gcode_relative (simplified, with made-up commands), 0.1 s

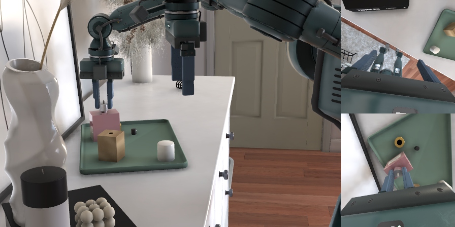R 552 -474 1063, 1 -2 -100, -98 21 -1, 23. L 414 -37 1218, 0 0 -100, 0 -100 0, 110. Base. Camera 598 1008 1467, -14 -95 -28, -99 16 -2

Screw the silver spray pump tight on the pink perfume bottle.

T1 G91 G1 X0.0 Y0.0 Z0.9 A0.0 B-0.1 C-5.2 S0.0
